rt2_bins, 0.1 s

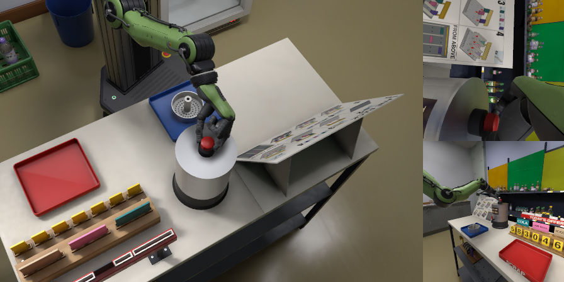R 651 -454 1111, 21 -73 -65, 96 28 0, 14, tips 16 27 124, 15 68 126, 7 44 63, -10 42 56. Base. Camera 918 -890 2058, -24 41 -88, 76 64 9

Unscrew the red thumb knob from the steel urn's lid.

0 128 128 128 149 132 109 221 128 124 129 127 133 129 128 127 128 128 128 128 128 128 128
